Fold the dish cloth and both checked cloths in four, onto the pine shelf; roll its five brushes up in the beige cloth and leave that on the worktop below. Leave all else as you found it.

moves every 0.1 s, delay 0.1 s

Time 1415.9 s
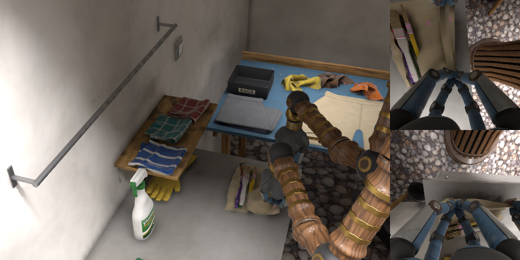C536 R588810608494599487414489449003t500489680i512500680m499512680r490499678e632735521 L573810563509596526593482532000t500510678i513500678m502494676r491500678e585746443

R514510496 L513509496
R513509496 L512509496
R512508497e499496495 L512508496
R512507497e494494494 L512507496
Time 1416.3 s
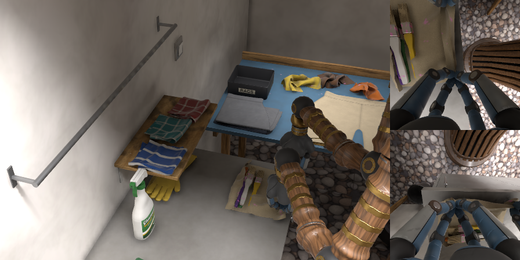C536 R593815606495599487414489449003t500489680i512500680m499512680r490499678e635734519 L578814561509596526593482532000t500510678i513500678m502494676r491500678e586746440

R511506497e492493494 L511506497
R510506498e493494495 L510506498
R509505498e496496497 L509505498
R508504498 L507503498
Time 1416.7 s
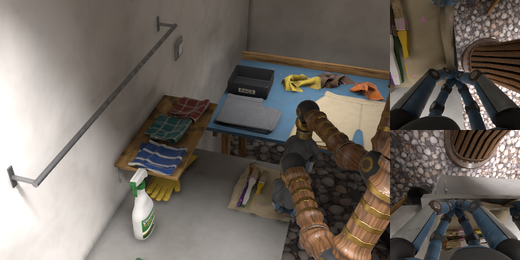C536 R597818605495599487414489449003t500489680i512500680m499512680r490499678e632731516 L583817560509596526593482532000t500510678i513500678m502494676r491500678e587745438

L505501499
hold
hold
L500500500
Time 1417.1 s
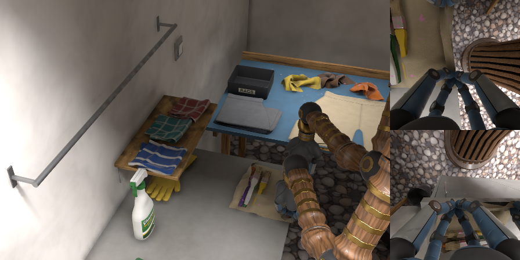C536 R599819604495599487414489449003t500489680i512500680m499512680r490499678e632730515 L584818559509596526593482532000t500510678i513500678m502494676r491500678e587745438

hold
hold
hold
R505501499 L505500499
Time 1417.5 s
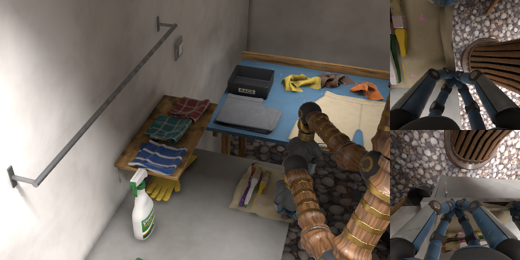C536 R599819604495599487414490449003t500489680i512500680m499512680r490499678e632730515 L584818559509596526593482532000t500510678i513500678m502494676r491500678e587745438

R508501498 L508501497
R509502497 L510502496
R510503496 L512503496
R511505495 L513504496
